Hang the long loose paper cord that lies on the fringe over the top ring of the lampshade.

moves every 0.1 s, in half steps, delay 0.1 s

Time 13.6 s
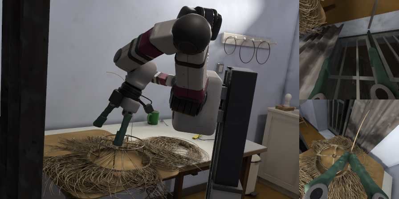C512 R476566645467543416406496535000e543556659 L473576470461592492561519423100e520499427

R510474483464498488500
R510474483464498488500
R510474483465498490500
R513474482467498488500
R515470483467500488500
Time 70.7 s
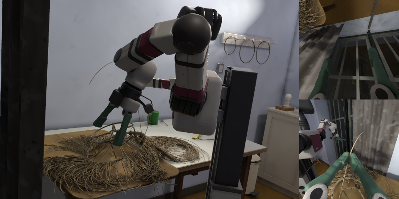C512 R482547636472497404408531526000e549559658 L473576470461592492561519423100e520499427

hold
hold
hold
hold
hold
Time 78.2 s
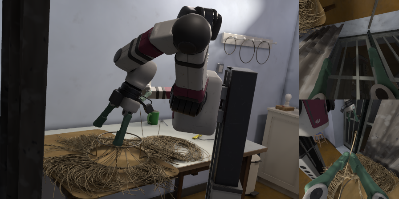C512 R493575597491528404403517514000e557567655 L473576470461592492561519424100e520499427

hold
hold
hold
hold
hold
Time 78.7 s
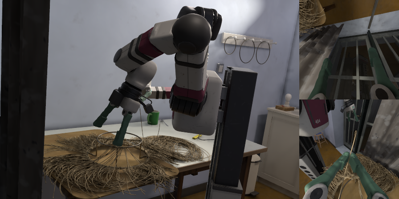C512 R493575597491528404403517514000e557567655 L473576470461592492561519424100e520499427

hold
hold
hold
hold
hold
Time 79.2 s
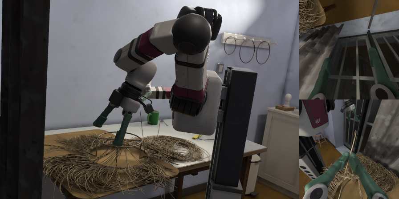C512 R493575597491528404403517514000e557567655 L473576470461592492561519424100e520499427

hold
hold
hold
hold
hold
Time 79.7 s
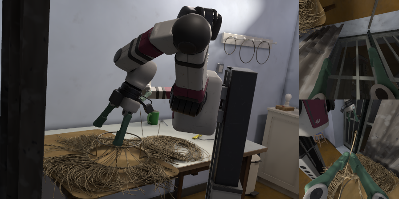C512 R493575597491528404403517514000e557567655 L473576470461592492561519424100e520499427

hold
hold
hold
hold
hold
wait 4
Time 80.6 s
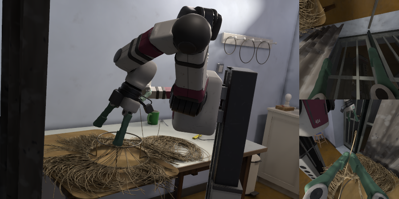C512 R493575597491528404403517514000e557567655 L473576470461592492561519424100e520499427

hold
hold
hold
hold
hold
hold
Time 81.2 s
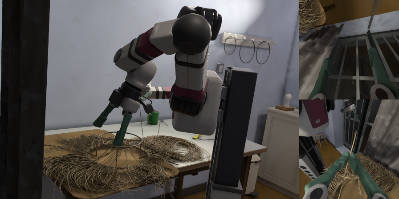C512 R493575597491528404403517514000e557567655 L473576470461592492561519424100e520499427

hold
hold
hold
hold
hold
hold
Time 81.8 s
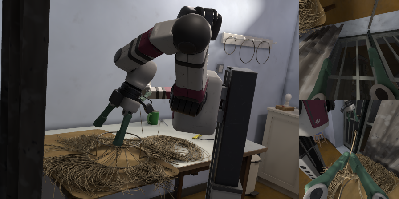C512 R493575597491528404403517514000e557567655 L473576470461592492561519423100e520499427

hold
hold
hold
hold
hold
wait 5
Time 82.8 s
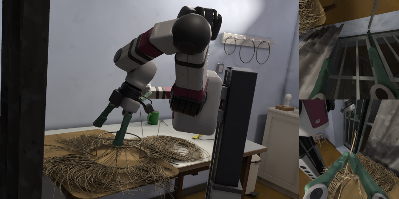C512 R493575597491528404403517514000e557567655 L473576470461592492561519424100e520499427

hold
hold
hold
hold
hold
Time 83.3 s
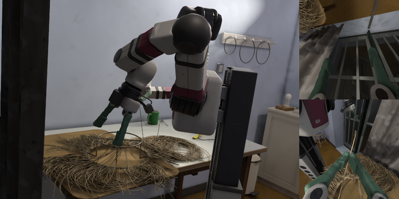C512 R493575597491528404403517514000e557567655 L473576470461592492561519424100e520499427

hold
hold
hold
hold
hold
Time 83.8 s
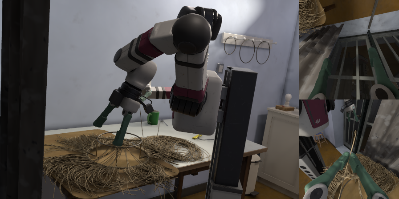C512 R493575597491528404403517514000e557567655 L473576470461592492561519424100e520499427

hold
hold
hold
hold
hold
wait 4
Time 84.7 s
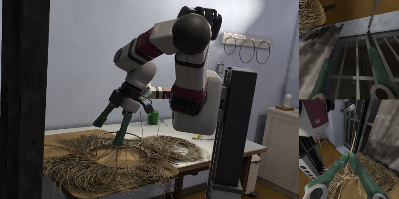C512 R493575597491528404403517514000e557567655 L473576470461592492561519424100e520499427

hold
hold
hold
hold
hold
hold
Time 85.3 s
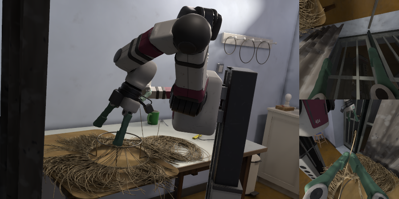C512 R493575597491528404403517514000e557567655 L473576470461592492561519424100e520499427

hold
hold
hold
hold
hold
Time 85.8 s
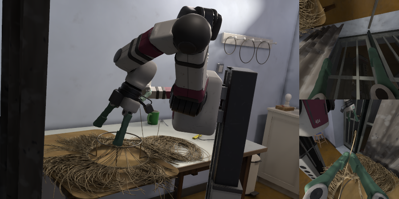C512 R493575597491528404403517514000e557567655 L473576470461592492561519424100e520499427

hold
hold
hold
hold
hold
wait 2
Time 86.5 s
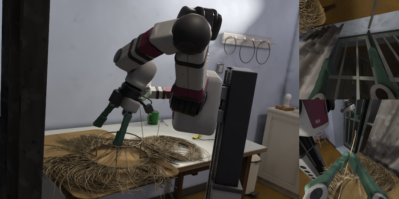C512 R493575597491528404403517514000e557567655 L473576470461592492561519424100e520499427

hold
hold
hold
hold
hold
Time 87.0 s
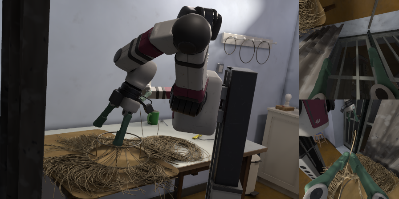C512 R493575597491528404403517514000e557567655 L473576470461592492561519424100e520499427

hold
hold
hold
hold
hold
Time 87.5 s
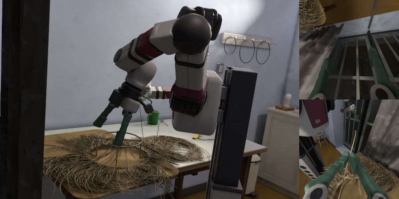C512 R493575597491528404403517514000e557567655 L473576470461592492561519424100e520499427

hold
hold
hold
hold
hold
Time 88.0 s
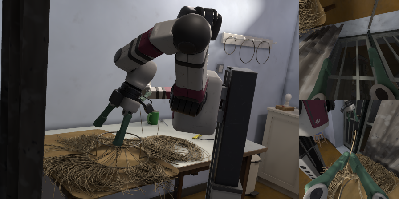C512 R493575597491528404403517514000e557567655 L473576470461592492561519424100e520499427

hold
hold
hold
hold
hold
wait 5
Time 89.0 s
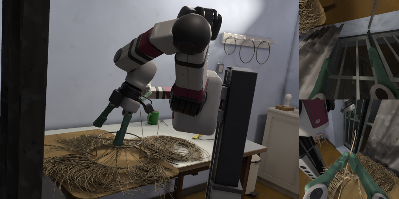C512 R493575597491528404403517514000e557567655 L473576470461592492561519424100e520499427

hold
hold
hold
hold
hold
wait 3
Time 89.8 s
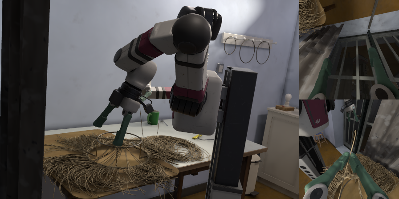C512 R493575597491528404403517514000e557567655 L473576470461592492561519423100e520499427

hold
hold
hold
hold
hold
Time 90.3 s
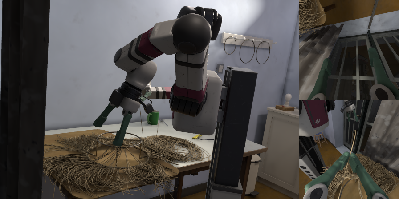C512 R493575597491528404403517514000e557567655 L473576470461592492561519424100e520499427

hold
hold
hold
hold
hold
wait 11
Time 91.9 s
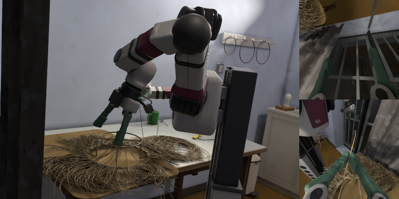C512 R493575597491528404403517514000e557567655 L473576470461592492561519424100e520499427

hold
hold
hold
hold
hold
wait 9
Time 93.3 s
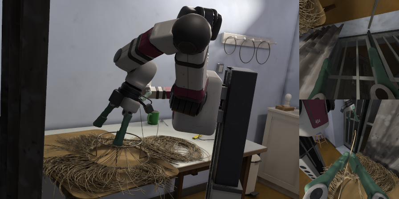C512 R493575597491528404403517514000e557567655 L473576470461592492561519424100e520499427

hold
R499498519496502499500 L490506500508492499497
R497496542490506500500 L477512501518484499491
R494496560487510501500 L468522499526476499500
R494496570486512499500 L461530496532468496486
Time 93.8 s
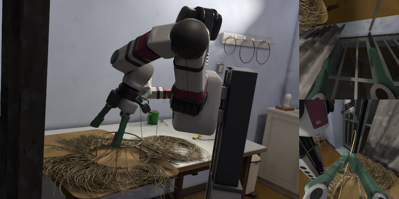C512 R493574602489524404403518515000e559565655 L471577470462592496566524429100e518504424

R492494579481514499500 L461536496534464495500e482592457
R491494583480514500500 L466540495532464494483e490578470
R492494586480514500500 L469542495531462491500e494578474
R490496585481516499500 L474544498531462491493e498592479
R485502575485520497500 L476548502531464491500e497606483
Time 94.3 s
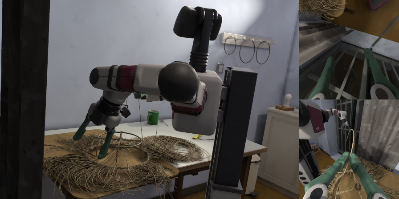C512 R491573624476508403406522525000e560566655 L461588469466593513586537465080e514527414

R479508566489526492500 L478550506533466489492
R473514554492530487500 L483550517534466488500
R470518548495532486500 L483550530535468486491
R471522546496532485500 L483546544536470484500
R471522543496532485500 L481544556537472483491
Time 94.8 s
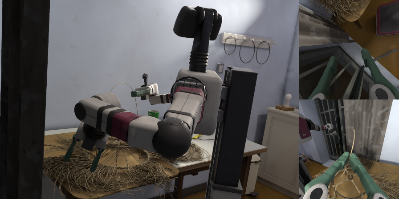C512 R484575641453502412417533545000e558569654 L455602472469589533595530507064e514558413

R471522543496532485500 L480542567539476481500
R471522543496532485500 L482538579539478481491
R471522543498532486500 L485534585538478478500
R472524542499532484500 L486532591538480476491
R470530538500530483500 L489530596537484473500
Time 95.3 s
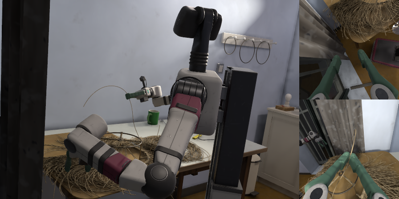C512 R476581653430507429439545565000e561569654 L450613492475578558593503537048e511590430

R466536532504530481500 L494528597534486470492
R464540528507528478500 L495524598530488470500
R466542527507526478500 L498520598528490468493
R467542525508526479500 L501516597526492467500
R467542525509526477500 L502512598525496466495
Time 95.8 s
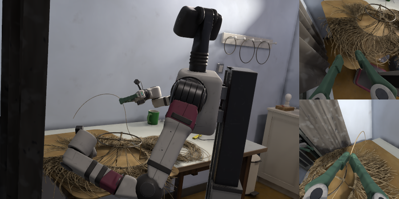C512 R467592662416524451468552579000e561570653 L448621520486562578583464543032e507608456

R467544525509526477500 L507506599522502464500
R466544522509526477500 L510500599517506463500
R467546515510524475500 L509490596512514464500
R467548511513522475500 L507480592507520463500
R469550505515522476500 L502472578500524463500
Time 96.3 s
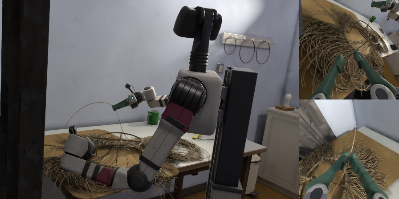C512 R457604668415546474499548588000e556573653 L450622548509547588565431531027e500610481

R468552499516520475500 L497466565494524464500
R468552496516518475500 L495470558490520466500
R471552496514520473500 L498478558488514469500
R477546498514518478500 L509500566485504469500
R483534500511514481500 L521522577484496471500
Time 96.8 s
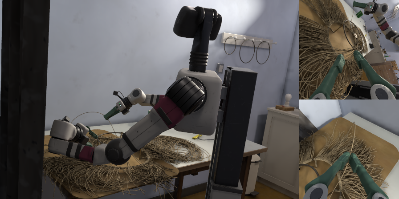C512 R448619668426567498526532591000e546578651 L450614567541542581543413524027e481596497

R492518501 L530534574488492476500
R499506502502502497500 L531538562489490482500
L527530544491490489500
R501498498 L520522530495494494500
L509512514498496496500
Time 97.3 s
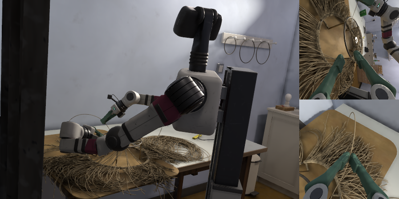C512 R446624668431572507534524591000e541581650 L457622585546542578522409536027e481591509

L502504504
hold
hold
hold
hold
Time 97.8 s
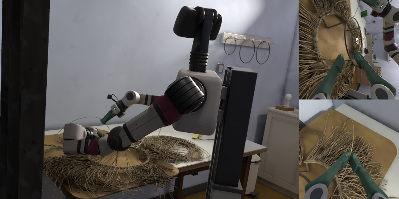C512 R446624668431572507534524591000e541580650 L458624587546542579520409537027e481591510

hold
hold
hold
hold
hold
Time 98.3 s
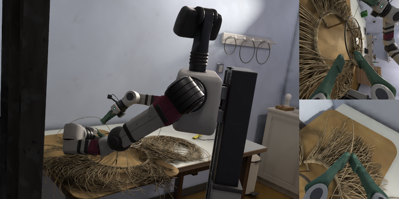C512 R446624668431572507534524591000e541580650 L458624587545542579520409537027e481591510

hold
hold
hold
hold
hold
hold
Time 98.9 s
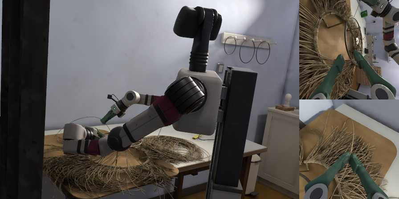C512 R446624668431572507534524591000e541580650 L458624587545542579520409537027e481591510

hold
hold
hold
hold
hold
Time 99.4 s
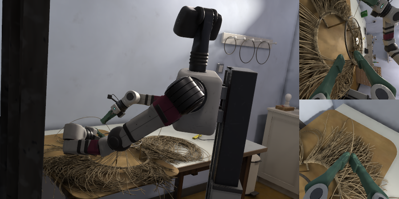C512 R446624668431572507534524591000e541580650 L458624587545542579520409537027e481591510

hold
hold
hold
hold
hold
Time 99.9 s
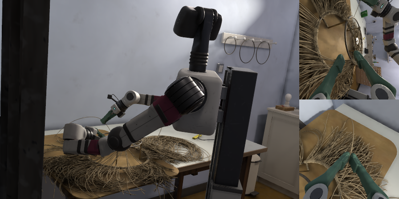C512 R446624668431572507534524591000e541580650 L458624587545542579520409537027e481591510

hold
L507506508503500500500
L513512517504500498500
L515514521505502496500
L513514519507502498500
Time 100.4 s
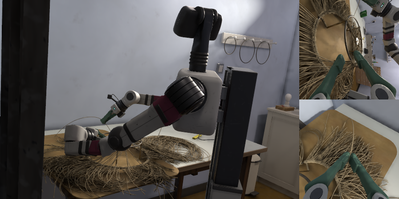C512 R446623668431572507534524591000e541580650 L460625589546540579519409536027e482591512

L513512519505500496500
L511510518
L510508517
L509508514
hold
